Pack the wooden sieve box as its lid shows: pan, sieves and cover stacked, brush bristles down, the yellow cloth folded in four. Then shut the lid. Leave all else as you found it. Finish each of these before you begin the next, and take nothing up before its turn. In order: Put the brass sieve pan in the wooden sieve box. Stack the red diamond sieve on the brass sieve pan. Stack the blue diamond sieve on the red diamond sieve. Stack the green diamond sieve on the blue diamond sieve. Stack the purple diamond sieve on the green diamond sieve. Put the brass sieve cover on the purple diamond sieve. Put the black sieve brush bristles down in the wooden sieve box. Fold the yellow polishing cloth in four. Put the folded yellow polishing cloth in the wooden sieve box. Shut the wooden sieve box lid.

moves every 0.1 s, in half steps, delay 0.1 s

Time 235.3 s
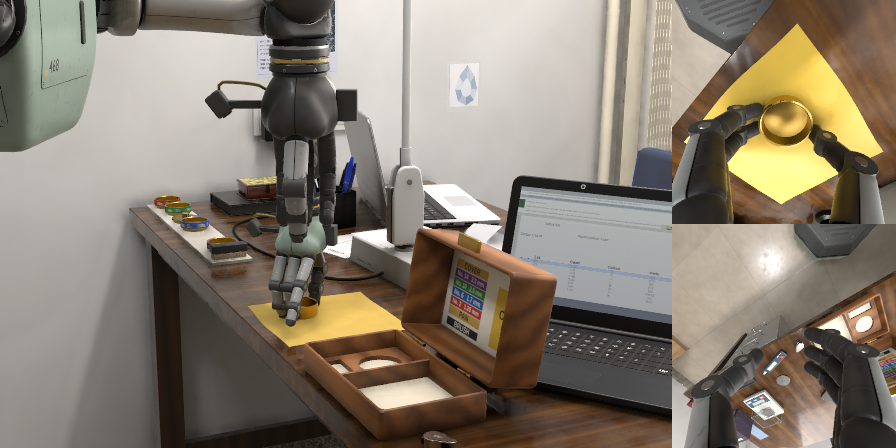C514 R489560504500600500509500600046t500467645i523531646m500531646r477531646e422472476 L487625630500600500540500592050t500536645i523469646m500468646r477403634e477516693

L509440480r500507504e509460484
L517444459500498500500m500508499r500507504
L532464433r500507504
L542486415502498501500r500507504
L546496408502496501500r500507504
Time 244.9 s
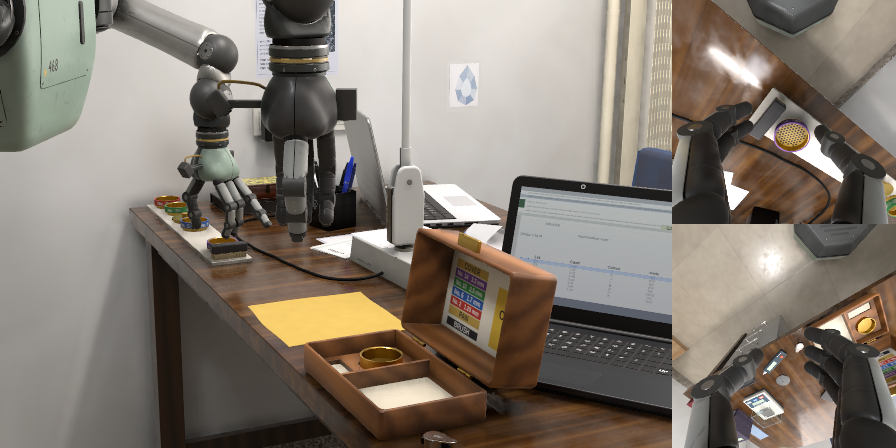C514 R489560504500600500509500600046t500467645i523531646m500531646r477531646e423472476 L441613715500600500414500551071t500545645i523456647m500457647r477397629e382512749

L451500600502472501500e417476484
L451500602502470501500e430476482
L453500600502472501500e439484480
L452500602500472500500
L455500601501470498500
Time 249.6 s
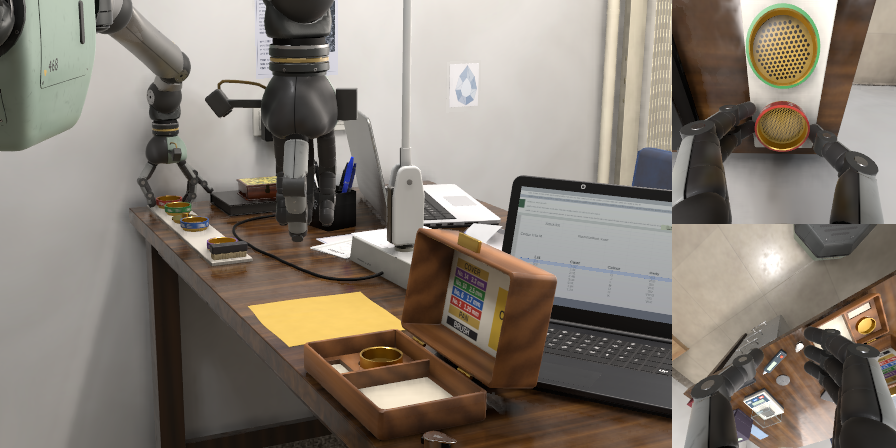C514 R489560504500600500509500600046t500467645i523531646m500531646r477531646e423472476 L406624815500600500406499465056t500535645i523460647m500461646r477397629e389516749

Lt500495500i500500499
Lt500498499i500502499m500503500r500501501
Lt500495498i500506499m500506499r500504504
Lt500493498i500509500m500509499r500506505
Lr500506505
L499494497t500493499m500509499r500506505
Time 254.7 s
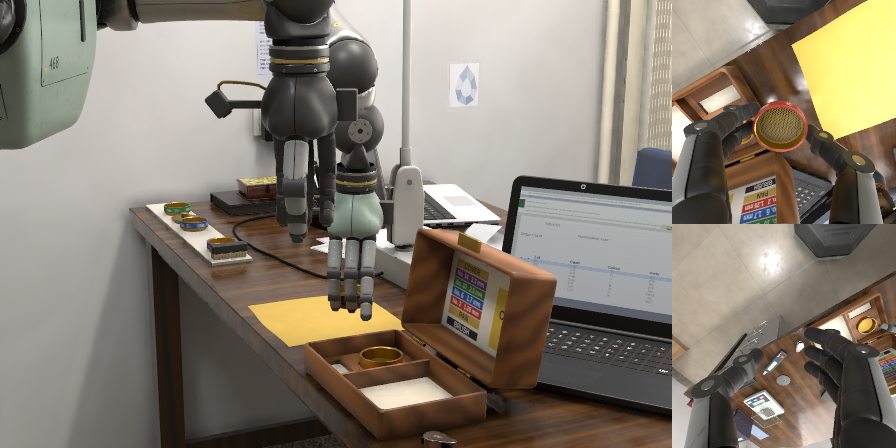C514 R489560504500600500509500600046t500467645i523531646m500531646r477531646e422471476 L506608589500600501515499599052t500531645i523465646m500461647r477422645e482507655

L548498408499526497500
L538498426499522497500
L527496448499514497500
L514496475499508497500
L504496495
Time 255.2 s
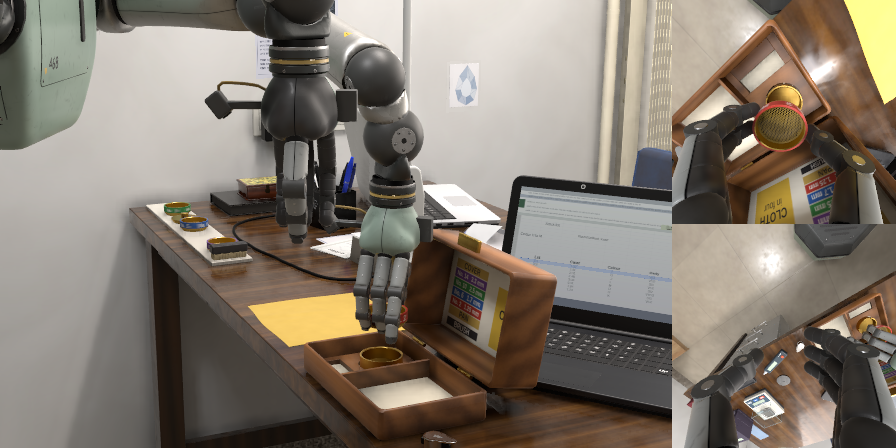C514 R489560504500600500509500600046t500467645i523531646m500531646r477531646e422471476 L517607568500600500534500594052t500531645i523465646m500461647r477422645e475510626

hold
hold
hold
hold
L496498505
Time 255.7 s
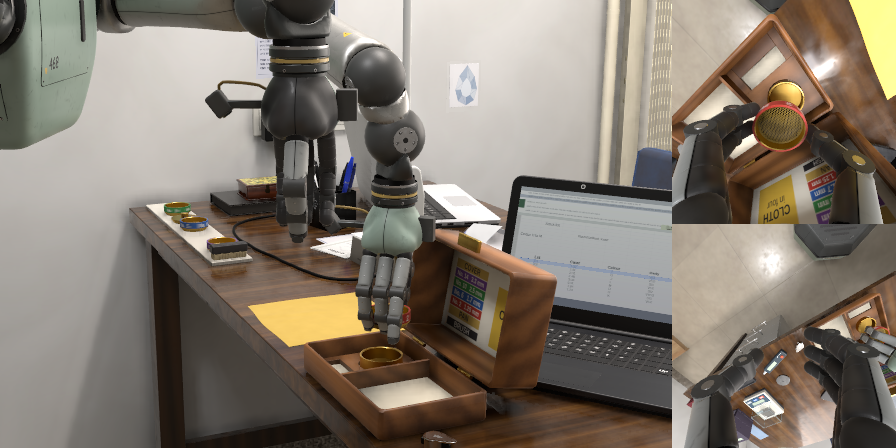C514 R489560504500600500509500600046t500467645i523531646m500531646r477531646e423471476 L517607568500600500534500594052t500531645i523465646m500461647r477422645e474510625

L496498507
hold
hold
hold
L491514508500500494500
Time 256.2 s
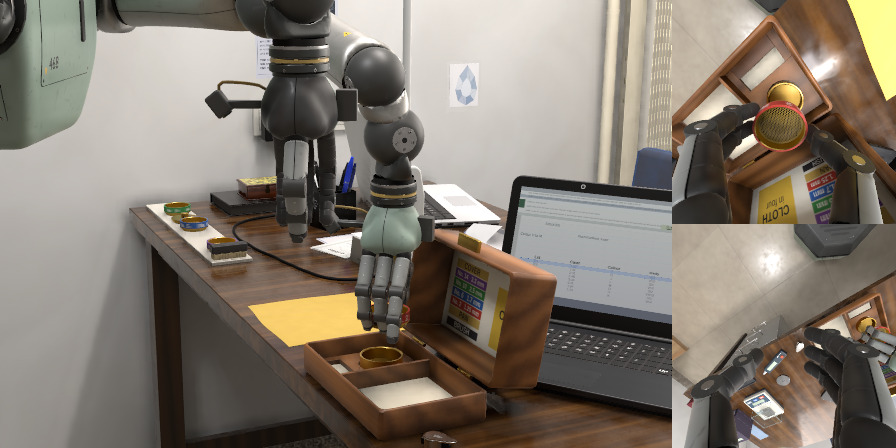C514 R489560504500600500509500600046t500467645i523531646m500531646r477531646e422471476 L517607569501600500534500594052t500531645i523465646m500461647r477422645e474510625

L486532512495500488500
L485538514494500487500
L488534511495500490500
L492526506
L495520503
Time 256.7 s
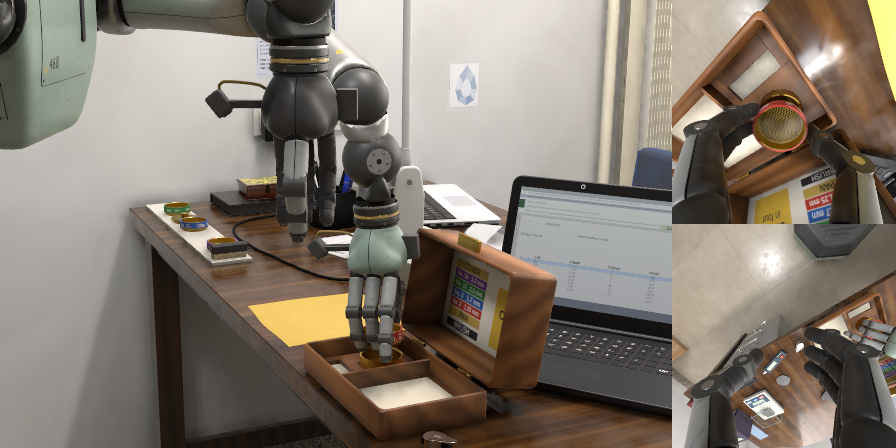C514 R489560504500600500509500600046t500467645i523531646m500531646r477531646e423471476 L515616571509600497534500594052t500531645i523465646m500461647r477422645e477513633

L495512503
L492506504
L496504505503500505500
L499504504505500512500
L502506501505500512500
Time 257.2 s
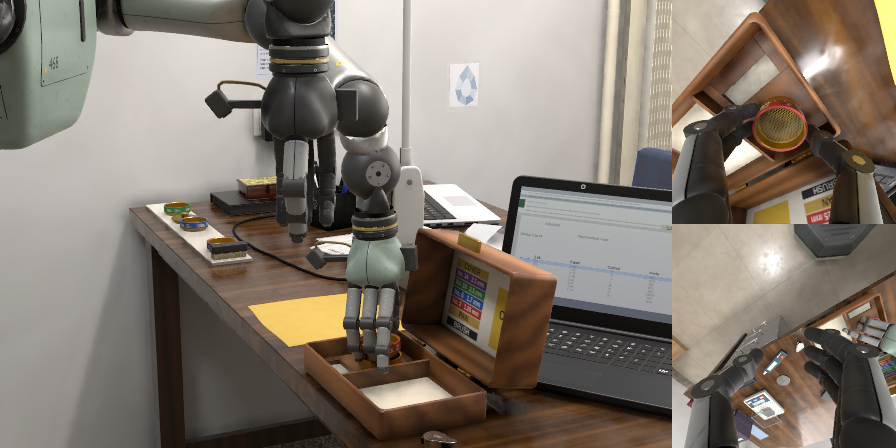C514 R489560504500600500509500600046t500467645i523531646m500531646r477531646e422471476 L514619571506600498534500594052t500531645i523465646m500461647r477422645e477515633

L503506499503500509500
hold
L497498501499500502500
hold
hold
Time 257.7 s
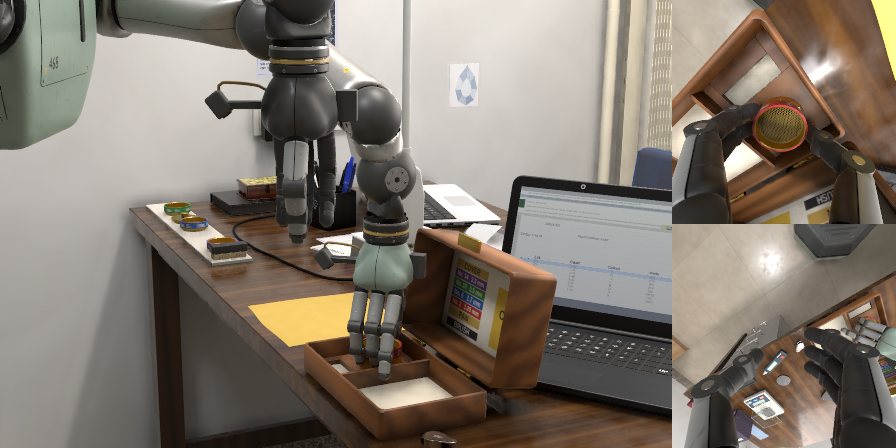C514 R489560504500600500509500600046t500467645i523531646m500531646r477531646e423471476 L515620571500600500534500594052t500531645i523465646m500461647r477422645e474518626

Lt500494499i500502500m500508499
L497498501t500498500i500501500m500503500
L496498499t500501500i500499500m500499500
hold
L496496501t500501500i500499500m500499500
L496492501i500498500m500499500
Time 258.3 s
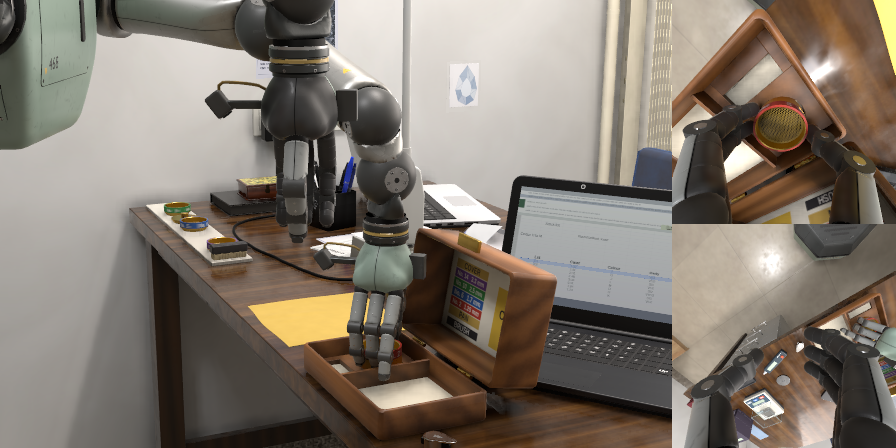C514 R489560504500600500509500600046t500467645i523531646m500531646r477531646e423471476 L515620570500600500534500594055t500533645i523464646m500460647r477422645e474518626

L496472501t500503500i500496500m500497500
L494452506t500501500i500498500m500498500
L481452540t500505500i500496500m500496500r500497499
L467466578500504500500t500511500i500493500m500493500r500487493
L458484598500506500500i500494500m500494500r500486492e533472613
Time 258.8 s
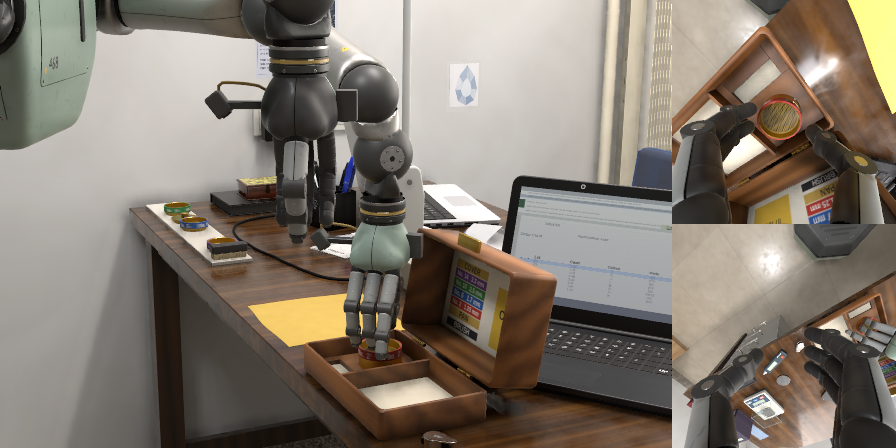C514 R489560503500600500509500600046t500467645i523531646m500531646r477531646e422471476 L513613573500600500534500594059t500535645i523461646m500458647r477422645e477512633

L452496602499506502500i500497500m500497500r500486492e522478610
L451500602499506502500r500487491
L452498598502506501500m500502500r500489492
L451500600502506501500m500503500r500493494
L452500604499506502500m500503500r500496496
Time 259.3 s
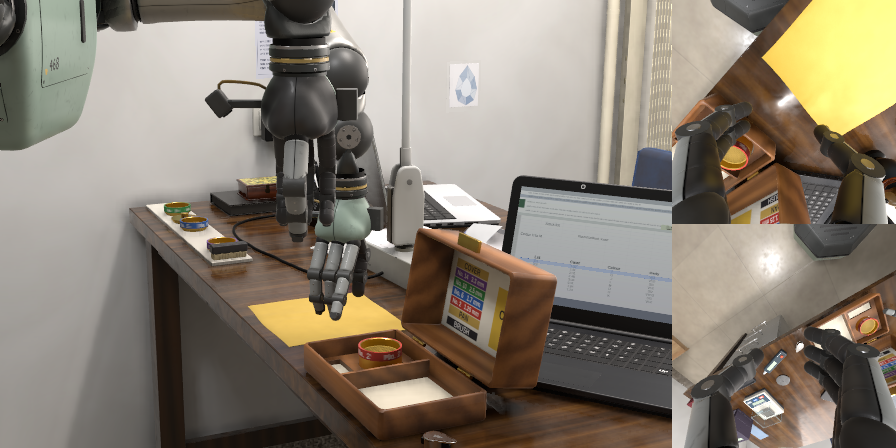C514 R489560504500600500509500600046t500467645i523531646m500531646r477531646e422472476 L501611600501600500539500592074t500545645i523456646m500453647r477402633e483507664

L452502602499506502500r500497497
L452502602502506501500r500496496e480492590
L452502604502506501500r500496496e473488590
L453500600499506502500e466490594
L451500600499506502500
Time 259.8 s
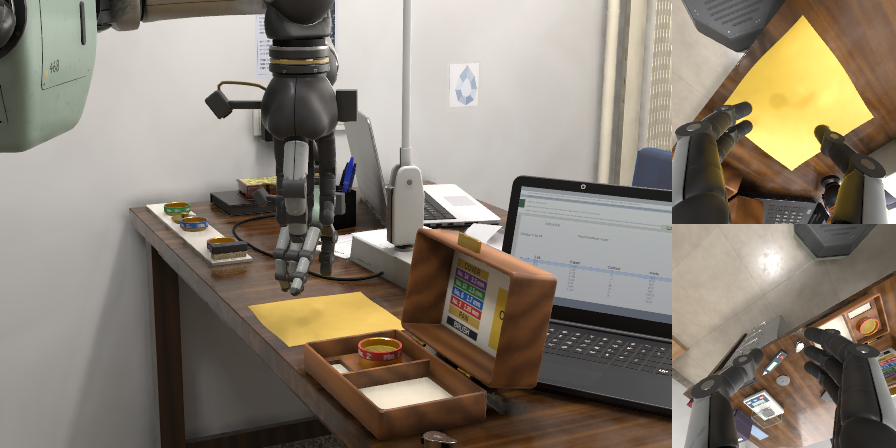C514 R489560504500600500509500600046t500467645i523531646m500531646r477531646e422472476 L489612627501600500545500590072t500545645i523456646m500455647r477401632e478505691

L452500604502508501500
L455500601502508501500
L453500600500506500500
L450502604500506500500
L451502602500506500500
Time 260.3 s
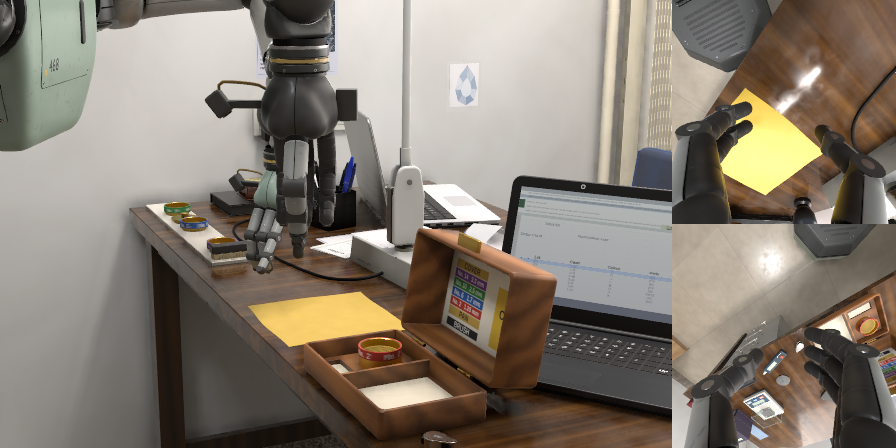C514 R489560504500600500509500600046t500467645i523531646m500531646r477531646e422472476 L476612655500600500550500586072t500545645i523456646m500455647r477401632e463504718

L452502602502506501500
L453500600502506501500
L454500599500506500500
L454500599500506500500
L451502602502506501500
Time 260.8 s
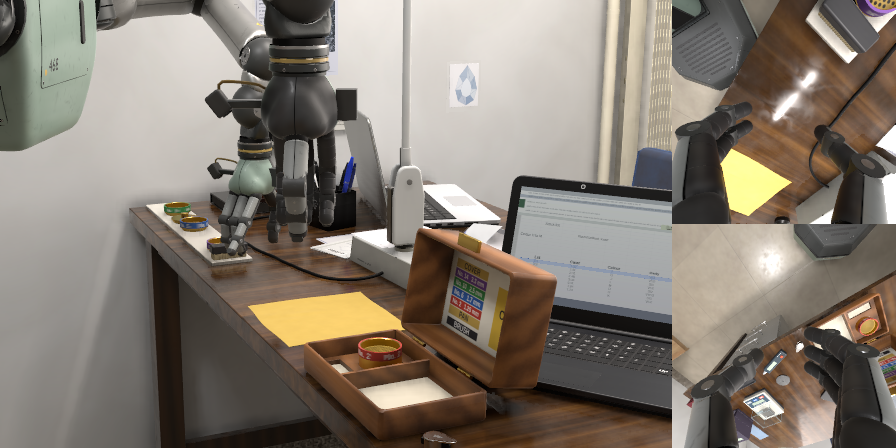C514 R489560504500600500509500600046t500467645i523531646m500531646r477531646e422472476 L464612682500600500555500583072t500545645i523456646m500455647r477401632e434508741

L454502599502504501500
L453500600502504501500
L452500602500506500500e377512511
L453500600500508500500
L451500600502506501500
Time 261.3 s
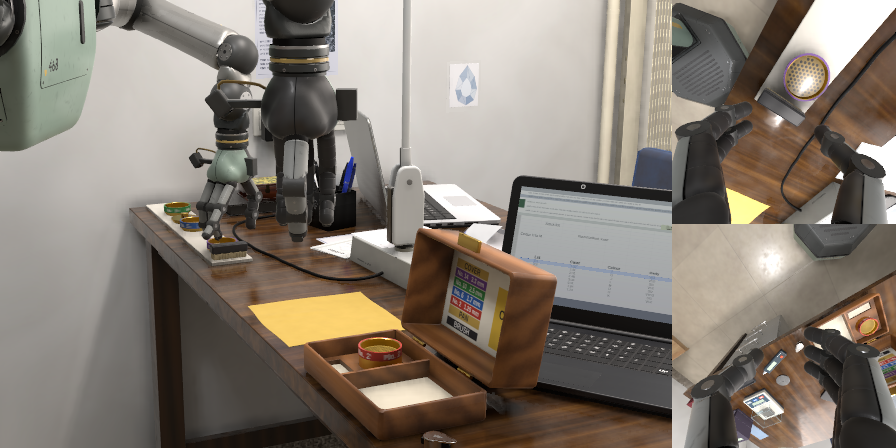C514 R489560504500600500509500600046t500467645i523531646m500531646r477531646e423472476 L452613710500600499559501580072t500545645i523456646m500455647r477401632e396514750

L454500599502506501500e419488491
L454500599502506501500e430486488
L453500600502506501500e435492486
L454500599501506498500
L452502598500506500500
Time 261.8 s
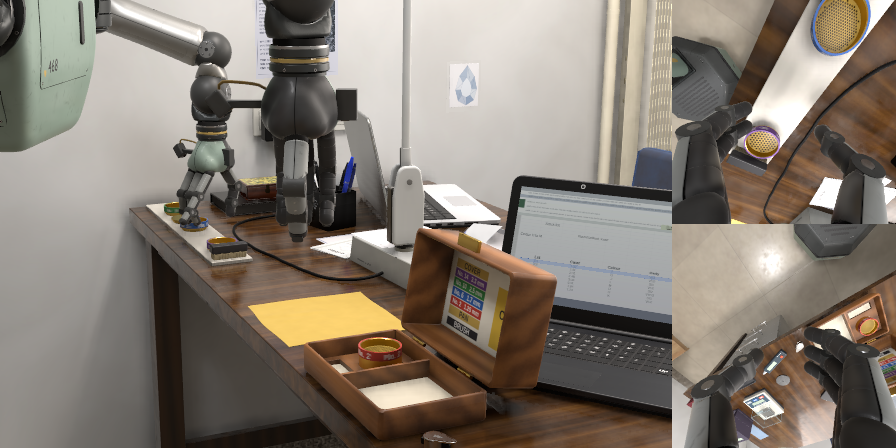C514 R489560504500600500509500600046t500467645i523531646m500531646r477531646e423472476 L439613737500600500564500577072t500545645i523456646m500456647r477401632e373512747

L454502592502506501500
L465500575e481496494
L475498553500504500500e489502496
L487498527
L493498508
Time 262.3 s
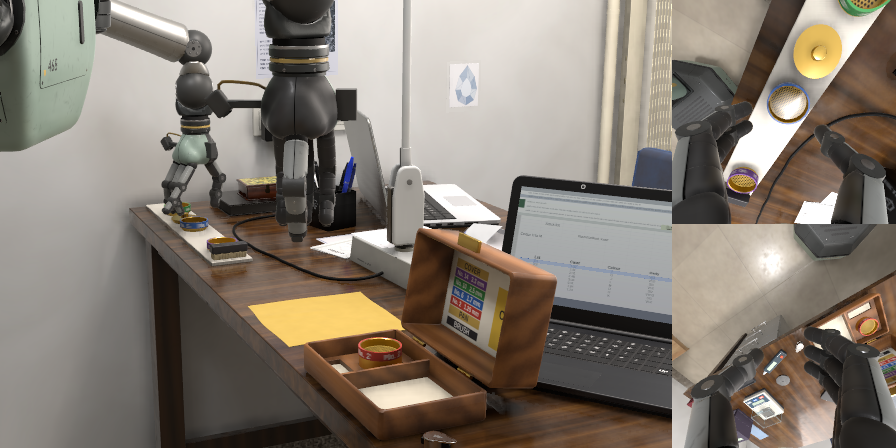C514 R489560504500600500509500600046t500467645i523531646m500531646r477531646e423472476 L429614759500600499568501573072t500545645i523456646m500456647r477401632e365510744

hold
hold
hold
hold
L499498496
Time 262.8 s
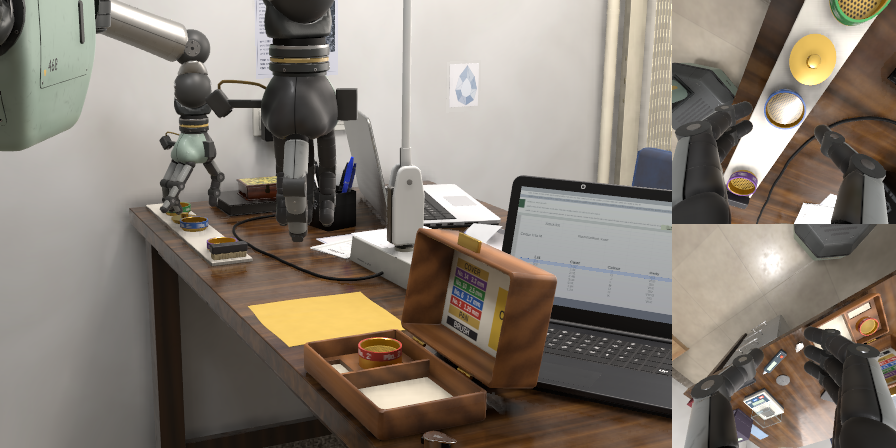C514 R489560504500600500509500600046t500467645i523531646m500531646r477531646e423472476 L429614761500600499568501573072t500545645i523456646m500456647r477401632e365510744

hold
hold
hold
L500520500
L500542500
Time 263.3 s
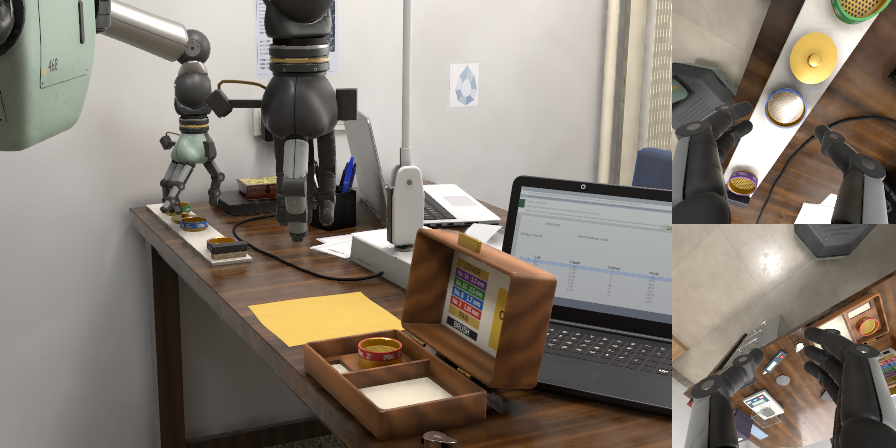C514 R489560504500600500509500600046t500467645i523531646m500531646r477531646e423472476 L429614760500600499568500573072t500545645i523456646m500456647r477401632e365510744

L498546499
L498536499
L498520499
hold
hold
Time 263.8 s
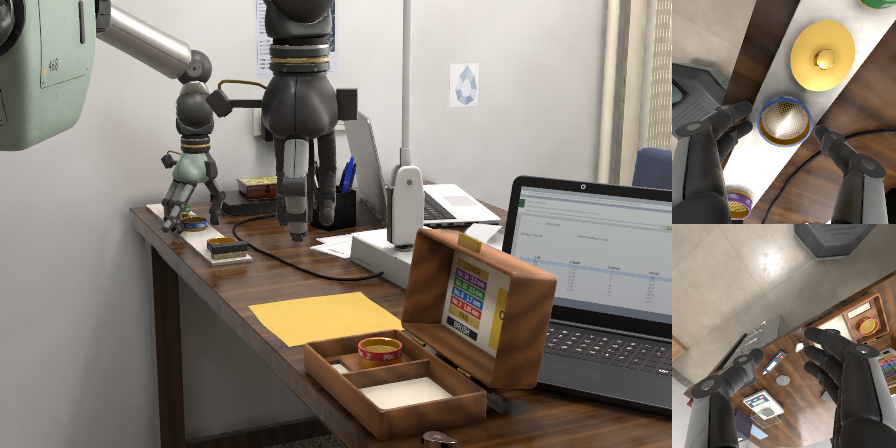C514 R489560504500600500509500600046t500467645i523531646m500531646r477531646e423472476 L429624760500600499568501573072t500545645i523456646m500456647r477401632e369511746

Lt500498500i500502500m500502500r500496497
L498498499t500495500i500505500m500505500
Li500505500
Lt500495500i500505500m500505500
Lt500495500i500505500m500505500
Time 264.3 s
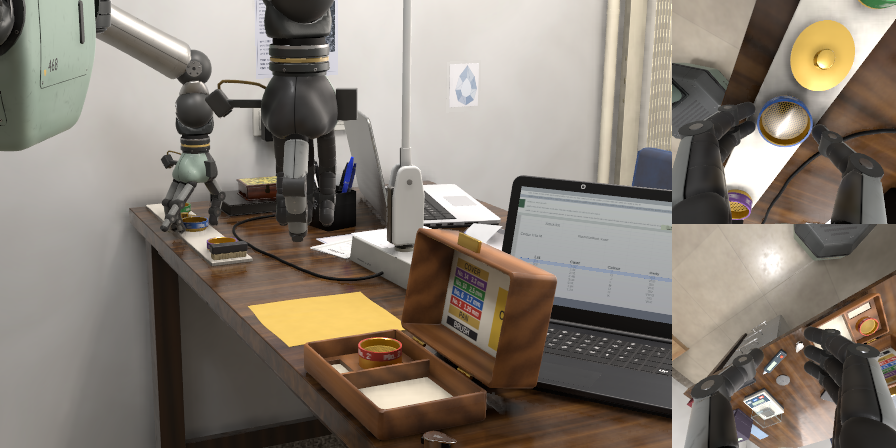C514 R489560504500600500509500600046t500467645i523531646m500531646r477531646e423472476 L429624760500600499568500573065t500542645i523460646m500459647r477398629e369511746

Lt500495500i500505500m500505500
Lt500495500i500505500m500505500
Lt500495500i500505500m500505500
Lt500495500i500505500m500505500
Lt500499500i500505500m500505500
Lt500498500i500501500m500501500
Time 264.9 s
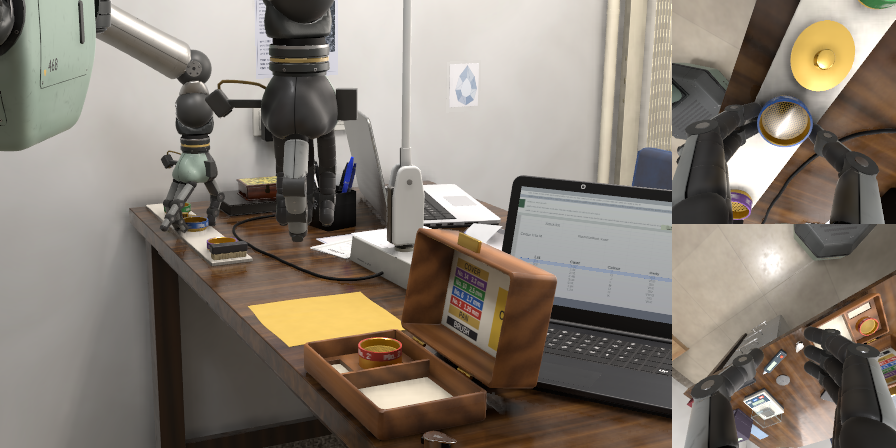C514 R489560504500600500509500600046t500467645i523531646m500531646r477531646e423472476 L429624760500600499568500573052t500536645i523467647m500466647r477397629e369511746

Lt500495499i500503499m500503499r500503502
Lt500490498i500505499m500505499r500506505
Li500506499m500506499r500506505
L498494499t500490498i500507499m500507499r500506505
L498474499r500506505e489500496
L500452494r500507505e481496494
L511444472503498499500r500507504e483496495
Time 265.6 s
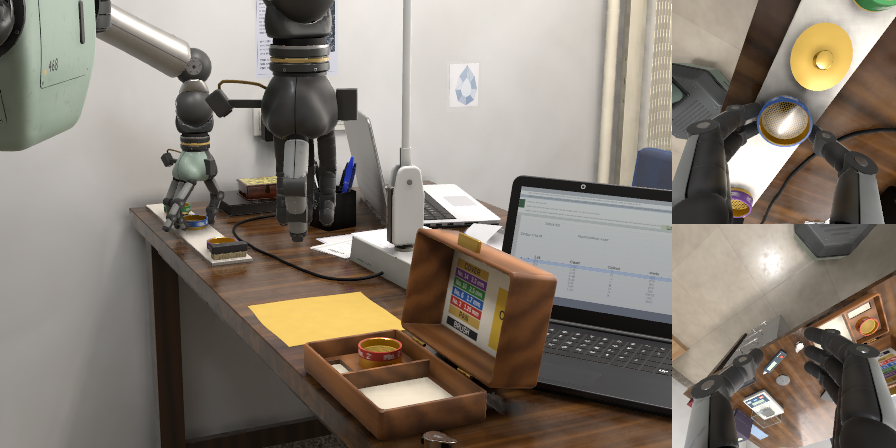C514 R489560504500600500509500600046t500467645i523531646m500531646r477531646e423472476 L429622760500600499568500573050t500534645i523467646m500467647r477405635e368511745

L523450447502496501500r500507504e496498499
L536468421500496500500r500507504e520498509
L542484408500494500500r500507504e539488515
L544494401500494500500r500507504e555490518
L544496403498494499500e562500518
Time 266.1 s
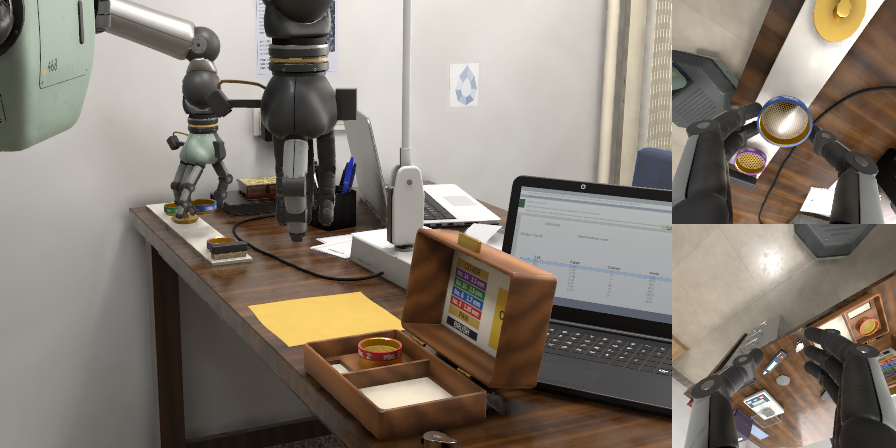C514 R489560504500600500509500600046t500467645i523531646m500531646r477531646e423472476 L436612745500600501565499576050t500534645i523467646m500467647r477415642e370509746

L544496401498494499500r500505502e568508516
L541494404500494500500e577510514
L544492401500494500500e589510512
L544494401498494499500
L544494401498494499500
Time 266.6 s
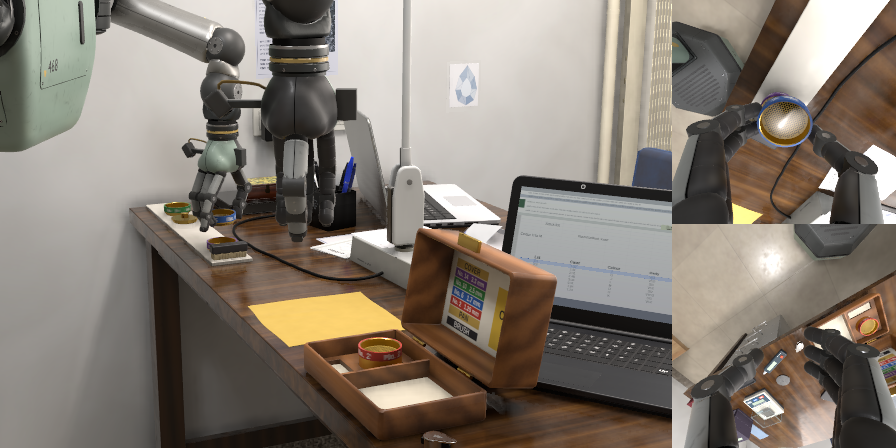C514 R489560504500600500509500600046t500467645i523531646m500531646r477531646e423472476 L449611718500600501561499579050t500534645i523467646m500467647r477422645e389511750

L544494401500494500500
L544494401500494500500
L544494401498494499500
L544494403498494499500e624500462
L544494403500494500500
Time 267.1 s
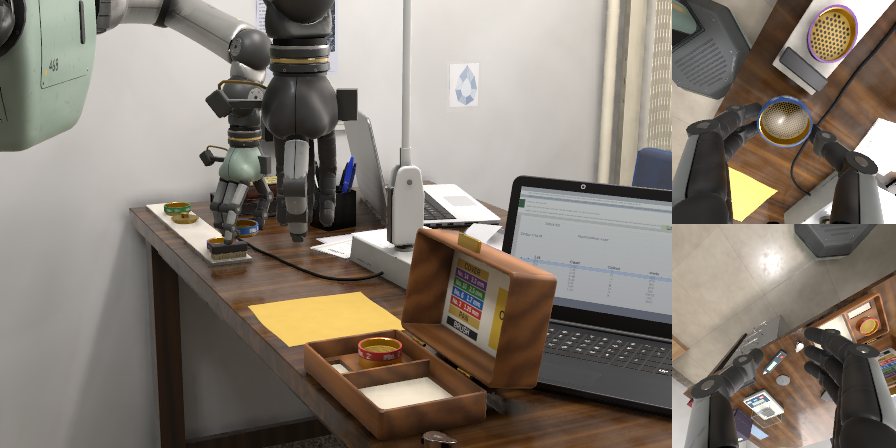C514 R489560504500600500509500600046t500467645i523531646m500531646r477531646e423472476 L461610692500600500557500583050t500534645i523467646m500467647r477422645e420513746

L546492403500494500500
L542494402498494499500e612490431
L543494400498494499500e611474422
L543494405
L543494405500496500500e588482410
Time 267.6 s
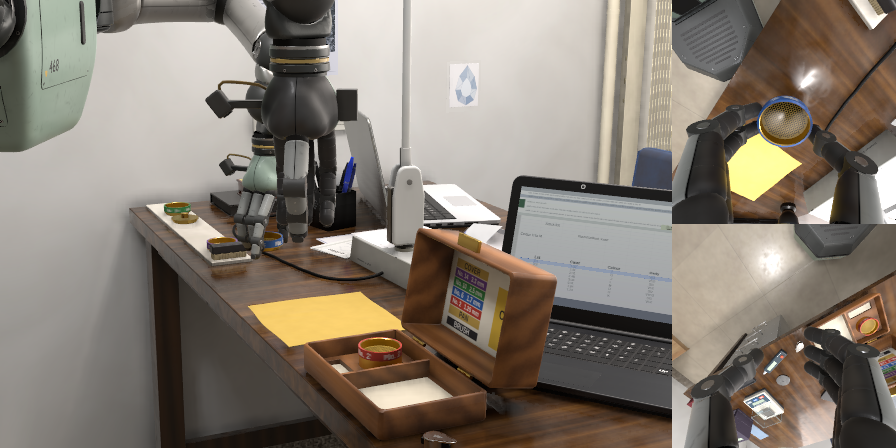C514 R489560504500600500509500600046t500467645i523531646m500531646r477531646e422472476 L473608665500600500552500586050t500534645i523467646m500467647r477422645e452510729

L544494403500494500500e582480402
L545492405498494499500e567484404
L544494403498494499500
L544494403499494497500
L543494407501494498500
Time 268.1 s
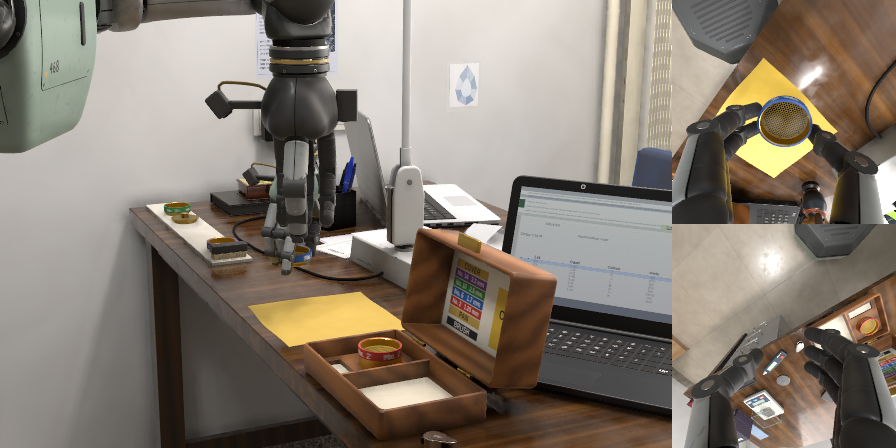C514 R489560504500600500509500600046t500467645i523531646m500531646r477531646e422472476 L486607638500600500547500588050t500534645i523467646m500467647r477422645e472506704

L544494403500494500500
L541494404498494499500e529490398
L543494405498494499500e523476390
L546492403499494497500
L544494403499494497500
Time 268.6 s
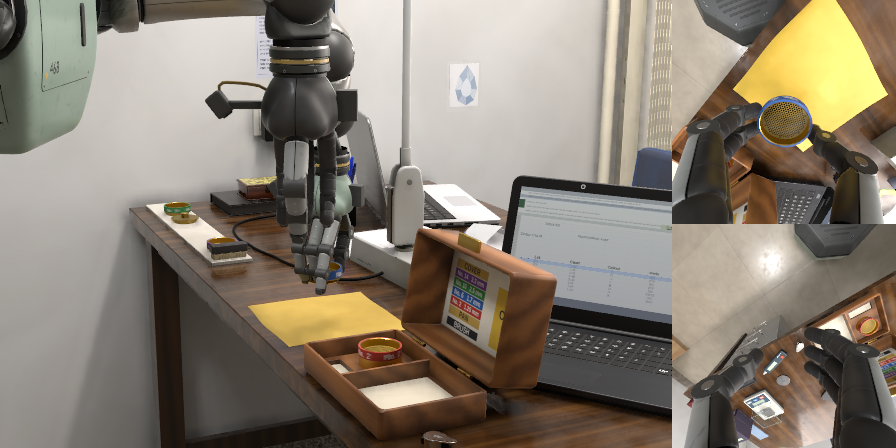C514 R489560504500600500509500600046t500467645i523531646m500531646r477531646e422472476 L498606612499600500542500591050t500534645i523467646m500467647r477422645e481504677

L543496405500494500500
L545492405498494499500
L543494407498494499500
L542496408501494498500
L541494410501496498500
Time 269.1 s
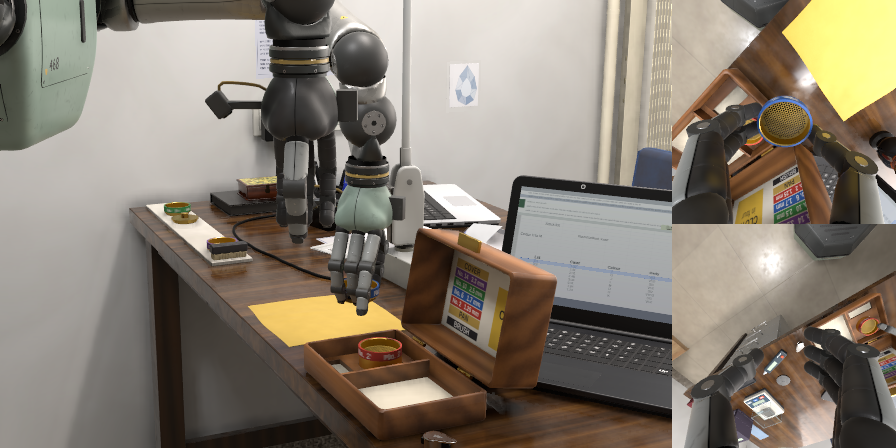C514 R489560504500600500509500600046t500467645i523531646m500531646r477531646e422472476 L510605585499600500537500593050t500534645i523467646m500467647r477422645e481506648

L531494428499496497500
L522496452
L511496480
L503496497
hold
